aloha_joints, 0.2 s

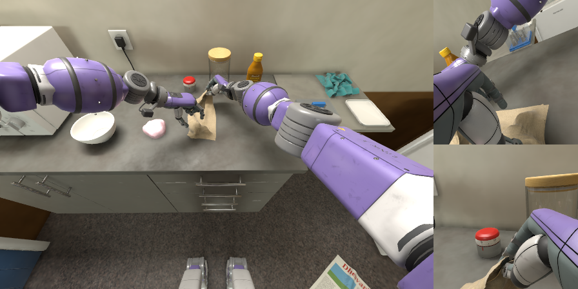R joints 75 2 -79 24 -34 14 144, 696 46 968, 20 69 -70, 96 2 29, 0, tips 9 45 121, 17 51 124, 6 45 63, -10 43 56. L joints 99 40 -118 82 -29 26 113, 514 86 977, 1 -24 -97, -43 88 -22, 31, tips 15 -15 124, 15 -79 125, 6 -43 74, -10 -40 66. Torso joints 526. Base. Head 0 54. Camera 92 0 1412, 58 0 -81, 0 -100 0
[1.729, 0.702, -2.063, 1.428, -0.508, 0.448, 1.968, 0.33, 0.015, -0.015, 0.124, 0.015, -0.079, 0.125, 0.006, -0.043, 0.074, -0.010, -0.040, 0.066, 1.306, 0.040, -1.372, 0.411, -0.591, 0.251, 2.506, 0.00, 0.009, 0.045, 0.121, 0.017, 0.051, 0.124, 0.006, 0.045, 0.063, -0.010, 0.043, 0.056, 0.526, 0.000, 0.000, 0.000, -0.001, 0.950]

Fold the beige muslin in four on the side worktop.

[1.691, 0.777, -2.010, 1.460, -0.459, 0.401, 1.967, 0.31, 0.015, -0.016, 0.124, 0.015, -0.078, 0.125, 0.006, -0.043, 0.074, -0.010, -0.040, 0.067, 1.307, 0.040, -1.373, 0.412, -0.591, 0.250, 2.508, 0.00, 0.019, 0.071, 0.108, 0.023, 0.024, 0.107, 0.006, 0.044, 0.063, -0.010, 0.042, 0.056, 0.526, 0.000, 0.000, 0.000, -0.001, 0.949]
